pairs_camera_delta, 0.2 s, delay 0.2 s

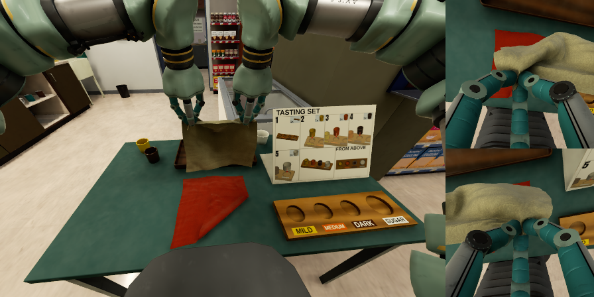R 66 -89 432, -2 61 79, 80 48 -35, 1, tips 0 -6 148, 9 7 148, -7 6 149. L -89 -82 421, -1 61 79, 73 -54 43, 0, tips 0 6 148, 9 -7 149, -5 -3 147. Base. Head -5 38. Camera 523, -1 -78 -62

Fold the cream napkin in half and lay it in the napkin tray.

R: position x=-7 y=+0 z=-1 rotation rx=+0.0 ry=+0.3 rz=-0.3 grip=-1 thumb thumb_x=+0 thumb_y=+13 thumb_z=-7 index index_x=-15 index_y=-10 index_z=-9 middle middle_x=+15 middle_y=-11 middle_z=-10 | L: position x=-7 y=+1 z=+0 rotation rx=+0.1 ry=+0.3 rz=-0.4 grip=+1 thumb thumb_x=+0 thumb_y=-13 thumb_z=-7 index index_x=-16 index_y=+11 index_z=-10 middle middle_x=+13 middle_y=+7 middle_z=-8 | base forward=+0 left=+1 turn_left=+0.1
